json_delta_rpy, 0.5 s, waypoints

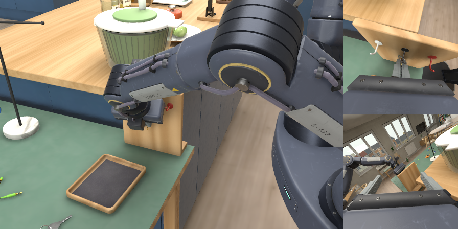R 304 -278 1057, 77 63 -7, 55 -72 -43, 110. L 504 -100 887, -10 -63 -77, -99 15 0, 2. Camera 419 605 1350, 3 -85 -53, -100 -3 0

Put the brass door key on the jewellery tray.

{"right": {"position": {"x": -0.1, "y": 0.1, "z": 0.1}, "rotation": {"roll": 0.0, "pitch": -0.1, "yaw": 0.0}}, "left": {"position": {"x": 8.3, "y": 23.8, "z": 30.6}, "rotation": {"roll": 4.9, "pitch": -0.9, "yaw": 0.0}, "grip": 0.00}}
